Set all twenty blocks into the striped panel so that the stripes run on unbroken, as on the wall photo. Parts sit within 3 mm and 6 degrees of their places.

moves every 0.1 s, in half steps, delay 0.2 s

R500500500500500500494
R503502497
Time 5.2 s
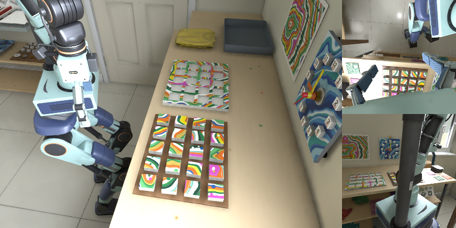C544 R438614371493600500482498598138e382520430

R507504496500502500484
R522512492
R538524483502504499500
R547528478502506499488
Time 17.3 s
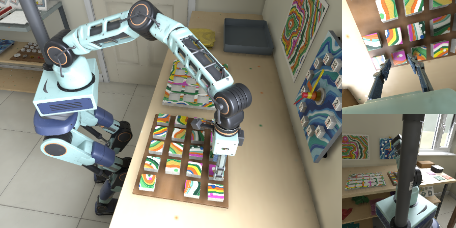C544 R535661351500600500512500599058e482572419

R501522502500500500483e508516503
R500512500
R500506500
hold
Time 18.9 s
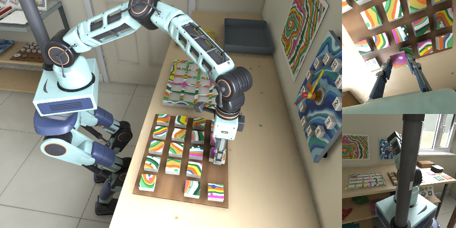C544 R537656364500600500525500597047e482568428

R520500631500546500500e491490597
R519500629501546502500e488494590
R520500631501546502500e487498586
R520500631501546502500e484502582
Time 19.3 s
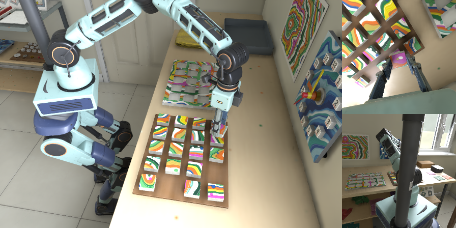C544 R542655392500600500556500583047e481564449

R519502629501546502500e483508578
R519502629501546502500e479510574
R520500631502546499500e478512569
R520500631502546499500e478516566
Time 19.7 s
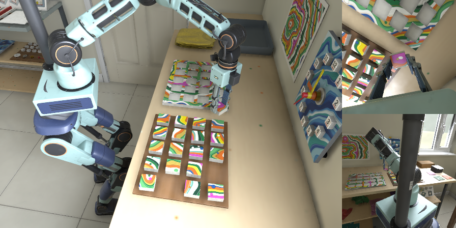C544 R546655420499600500581501558047e477564468

R519500629500546500500e481522561
R519502629500546500500e483524554
R520504631503546500500e484528548
R522508629502546499500
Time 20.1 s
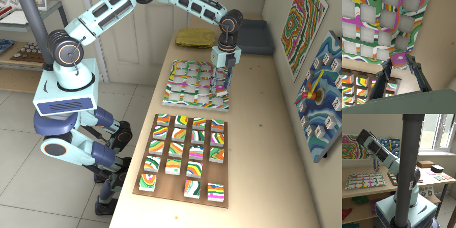C544 R551655448500600499596501527047e473568483

R520514628500544500500
R517518618502538499500
R514518596503530500500
R510510563503518500500
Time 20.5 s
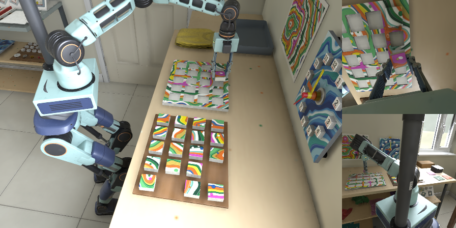C544 R556657476499600499600501495047e470575492

R506506532502508499500
R502502511
hold
hold
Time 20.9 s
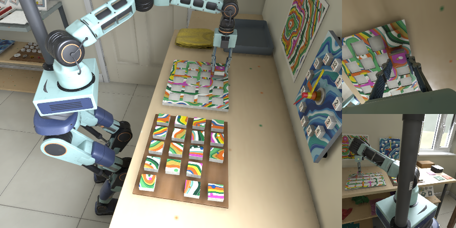C544 R558660488500600500599500483047e471579495

R500510500e501512504
R501522502498500501500
R501528502
R500522500
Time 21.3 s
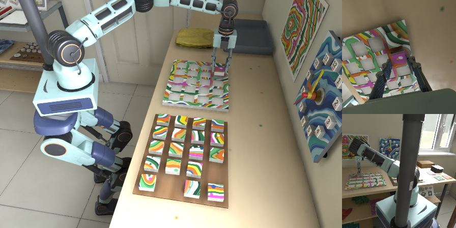C544 R558661488500600500599500483047e471580495

R499516498
R500510500499500498510
R500504500499500498504
hold
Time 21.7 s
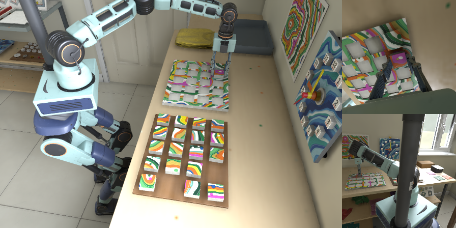C544 R558666488499600499599500483047e471583496

hold
hold
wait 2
R500486500
R500472500
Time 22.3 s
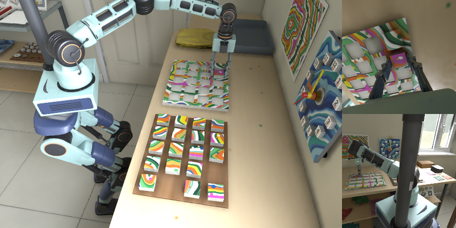C544 R558666488500600499599500483051e471583496

R496460493
R490460482500500500507
R476470460
R461482433e478464508
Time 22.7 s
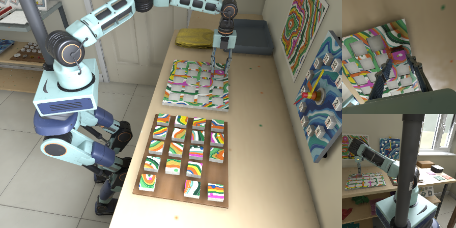C544 R557660487500600499599500483051e470580496

R448492410e475462508
R441498395e477458501
R436502389e482458492
R436500389e488462484
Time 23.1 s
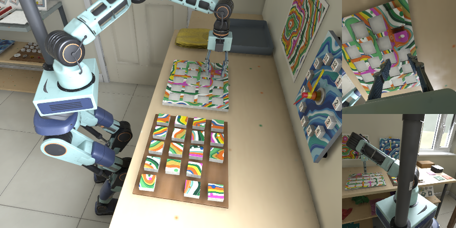C544 R548656472500600499599499483058e465572497

R436500389e494466478
R437500388e501468473
R437500388500502503500e505472469
R439500389e510476465
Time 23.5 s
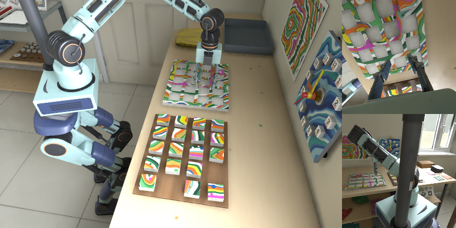C544 R534656448500600500599499483058e462563494

R436500389e511476461
R436500389e513478454
R434500387e517480449
R437500388e518484445
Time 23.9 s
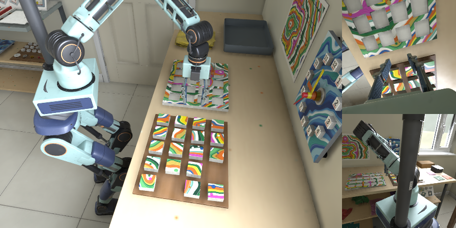C544 R519656424500600500598500483058e463557486

R437500388500500500500e520486438
R437500388e522488434
R436500389e522492431
R436504389
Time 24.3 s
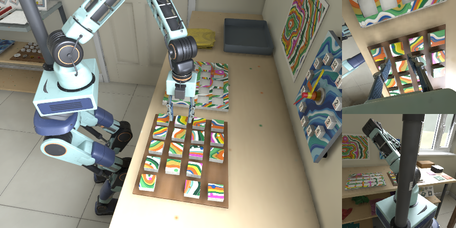C544 R507656403500600500598500483058e467553473

R437510390
R438516392
R443518401e521514421
R452518417
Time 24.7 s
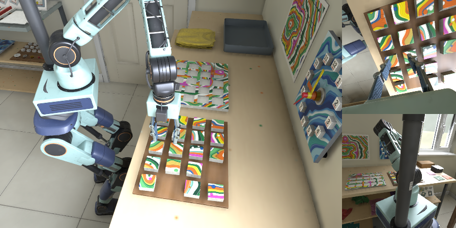C544 R491658376500600501598500483058e472551456

R469512445
R484508472
hold
hold
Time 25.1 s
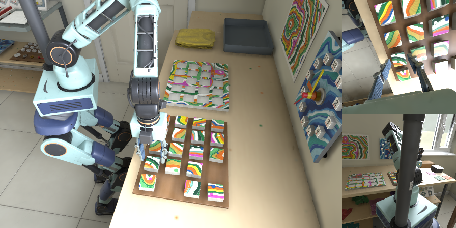C544 R483661361500600501598500483058e475554440

R500500500
hold
hold
R500510500
R499522498500502500500
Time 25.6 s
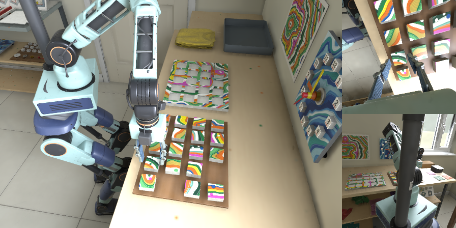C544 R482661360500600500598500483058e475554439

R500526497
R500520500500500500483
R501512502
R500506500
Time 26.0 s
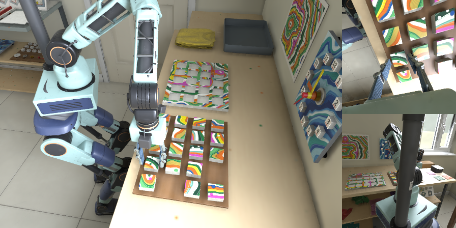C544 R482665360499600500598501482058e476556438

hold
hold
R500504500500500500492
R500502500
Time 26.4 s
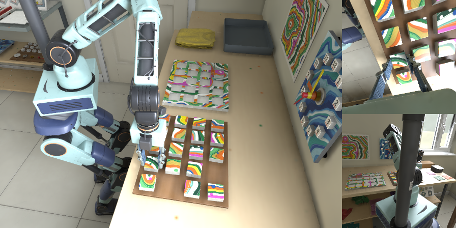C544 R482666360500600500598501482047e476556438

R500496500
R500488500
R502470506
R510456515500496500500e488482526
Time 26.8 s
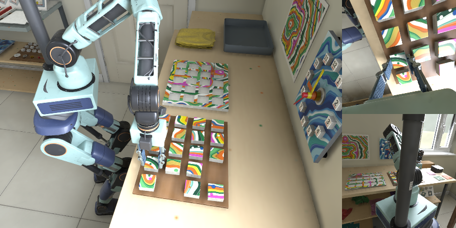C544 R482666360500600500598501482047e476556438

R525454542500486500500e484478546
R542462564500476500500e480476560
R555476588500466500500e476478571
R564492601500460500500
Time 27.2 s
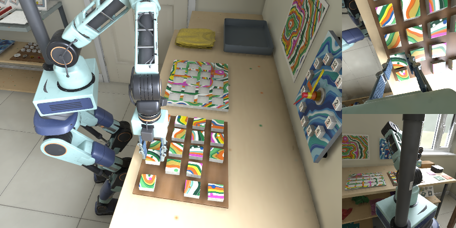C544 R485658364500600500599500487047e474552444

R570500609501456502500
R570500609501454502500
R569500607502454499500
R567500608502454499500e479498552
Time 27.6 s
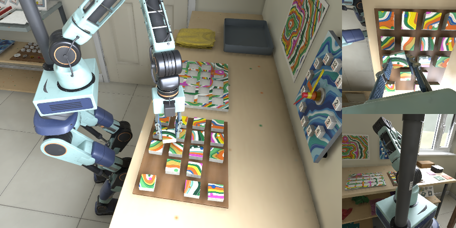C544 R498655385499600500599501515047e469548459

R567500608502456499500e484504548
R569500607502456499500e487506543
R567498606502456499500
R569500607502456499500
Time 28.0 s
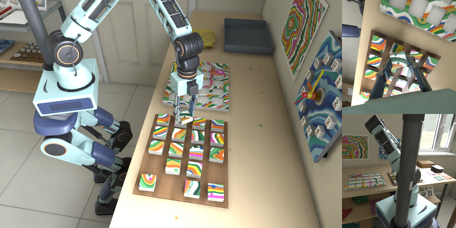C544 R513655408499600500588501548047e464548471

R569500610502454499500
R567500608500454500500
R569502607502454499500e509528526
R570504609502454499500
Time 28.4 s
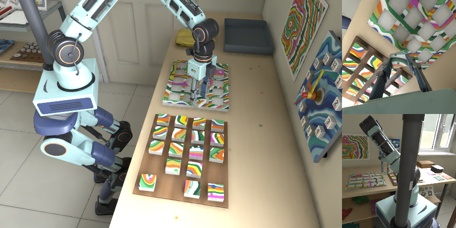C544 R528655431499600500567501574047e463550478

R569508607502456499500
R565512603502458499500
R560516594502464499500
R551518580502472499500
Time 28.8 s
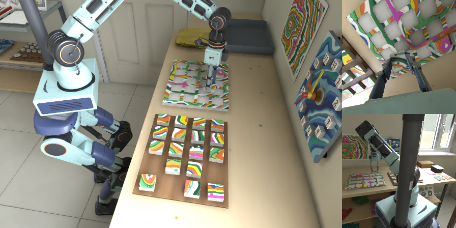C544 R543656454499600499538501592047e466557483

R534512552502484499500
R519506526502494499500
R508502509502498499500
hold
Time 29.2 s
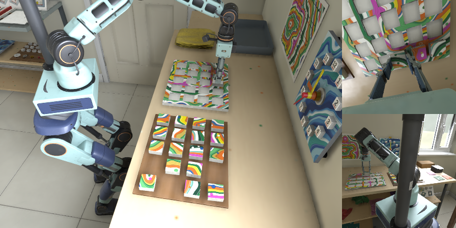C544 R554660471499600499517501598047e471566485

hold
hold
R500510497502500499500e500506506
R499520496503500497500
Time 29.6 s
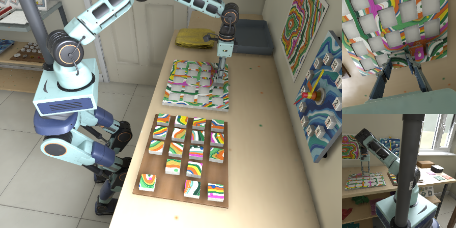C544 R555660472499600500517500599047e471567484

R497526497
R499522498
R500516500
R500510500500500500510
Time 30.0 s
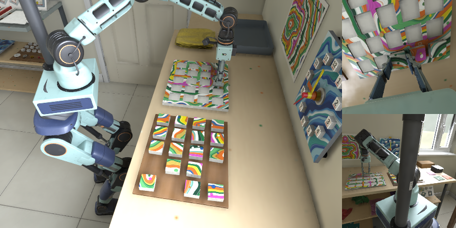C544 R555664472501600501517499599047e471568485

R500504500500500500504
hold
hold
hold
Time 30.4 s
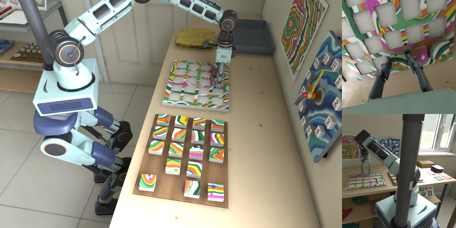C544 R555666472500600501517499599051e472569485

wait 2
R500486500
R499470498
R496460493
R491462481500500500507
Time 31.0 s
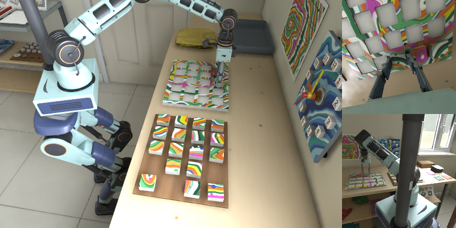C544 R555665472500600501517499599051e472568485

R479472457
R464484431
R450492406e481458482
R441496389e483460475
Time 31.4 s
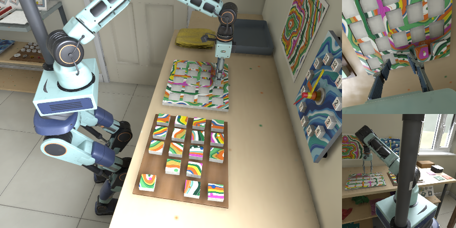C544 R552657465501600501516499599058e469563483

R439500384
R439500381
R439500381
R439500384497500503500e499474459
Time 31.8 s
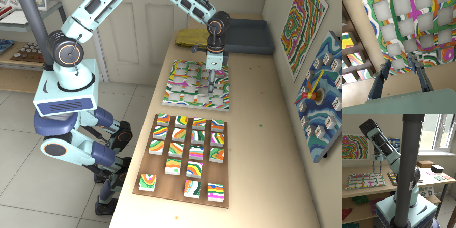C544 R539656442501600502516498599058e465553478

R438500382e500480457
R439500384e502482451
R439502381e504486446
R439504381e508490442
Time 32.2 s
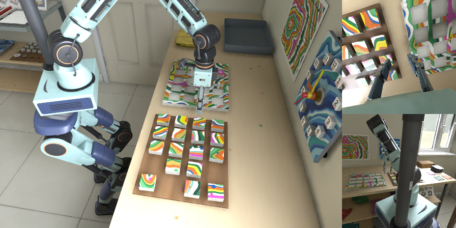C544 R525656417500600501516499599058e464547467

R441510382e510496438
R440516385e513502436
R445520397e514508440
R454518413
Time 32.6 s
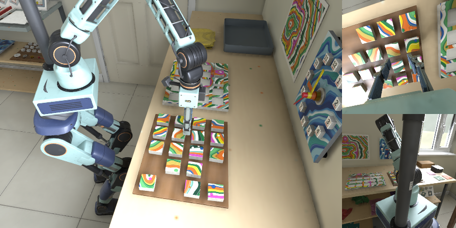C544 R512658391500600501516499599058e466544454

R472512443
R485506471
R495504491
R499502498
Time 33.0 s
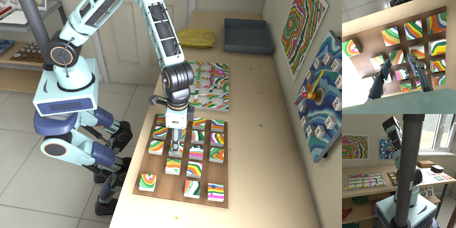C544 R503661375500600501516499599058e468546442

hold
hold
R500510500498502501500
R500520500
R501524502
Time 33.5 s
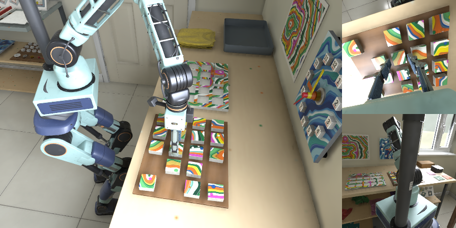C544 R502661375500600501516499599058e468546441

R500520500499500498483
R500514500
hold
R500502500
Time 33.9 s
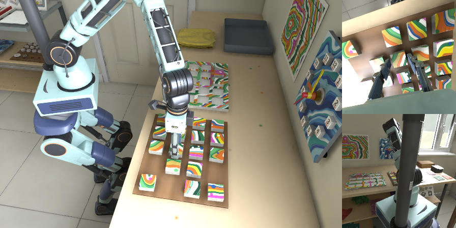C544 R503666375500600500517500599057e470548441

hold
R500502500500500500492
hold
R500496500
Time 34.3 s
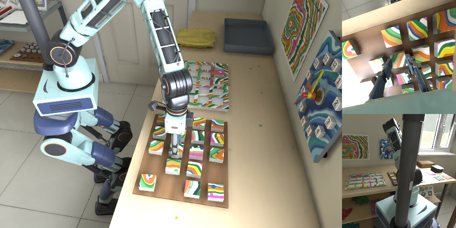C544 R503667375500600499517501599047e470548441

R501486502
R502468506500498500500
R509456516500494500500
R525456542501480502500e481480530
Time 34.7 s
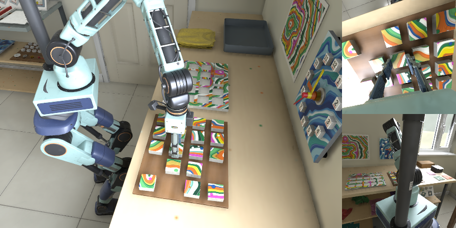C544 R503665375500600500517500599047e470547441

R542462567501464502500e482482540
R556478592500450500500e484486546
R563490607500442500500e485490544
R566498613500436500500e490498540
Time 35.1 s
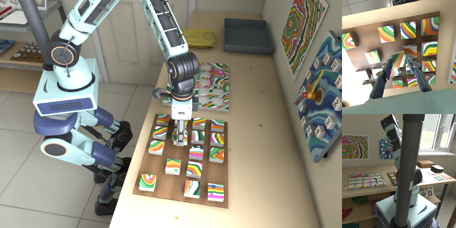C544 R508656383499600500502500600047e465543447

R567500614502434499500e495502536
R568500616502432499500
R568500616500432500500
R567502611500434500500
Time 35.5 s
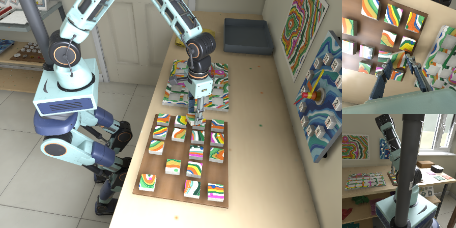C544 R522655406500600500457500591047e463542456

R567504614502434499500
R567508614502436499500
R566514610502440499500e524536527
R559516599502446499500e525540526
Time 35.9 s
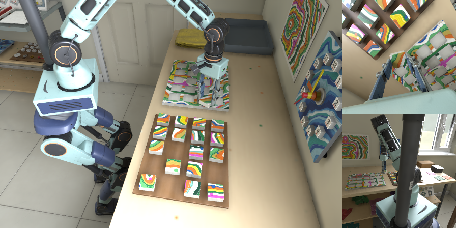C544 R537656431499600499419500558047e465546462

R549516584502458499500e523538520
R534512555502476499500e515526511
R518506530502490499500e508514506
R506502510502496499500
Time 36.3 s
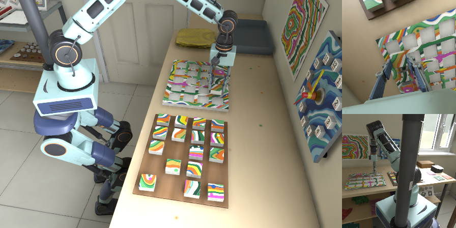C544 R550659452499600499402499522047e471554468

hold
hold
hold
R500510500502500499500
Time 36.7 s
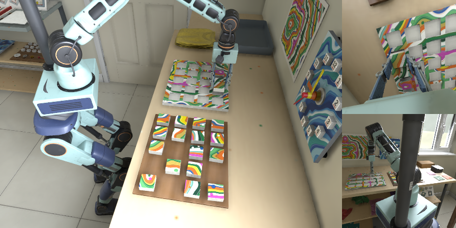C544 R552660456500600500401500516047e472556469

R500522500
R499526498
R500522500
R500516500
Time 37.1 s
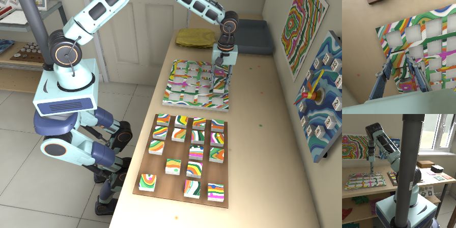C544 R552662456500600501401500516047e472557468

R500510500502500499510
R500504500502500499504
hold
hold
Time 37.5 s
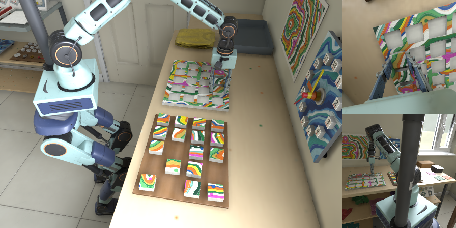C544 R552666456501600501401500517047e473558468

hold
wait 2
R500486500
R499470498
R495460494
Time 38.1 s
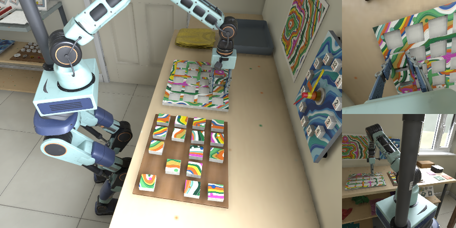C544 R552666456501600501401501517051e473558468

R487462488500502500507
R468470469
R448482449
R430492428498500501500e463452482
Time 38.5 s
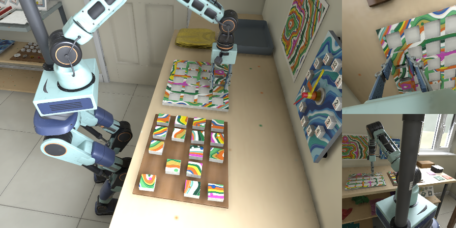C544 R551659455501600501401501517052e470553467

R418498420498502501500e460452479
R411500416e460452472
R411500413500502503500
R413500414500502503500
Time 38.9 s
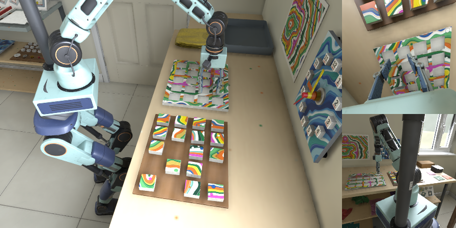C544 R537656442501600501402501518058e462543463

R413500414498502501500
R413500414498502501500
R413504414497502503500
R413512414e477484467
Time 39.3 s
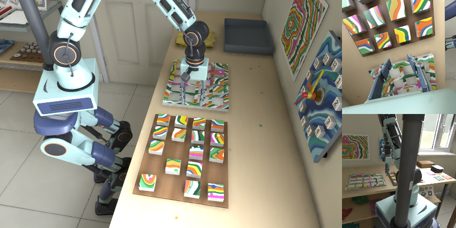C544 R517656423501600501402501519058e453534455

R414516416498502501500e484490469
R423518424
R437518436500502503500
R458514457
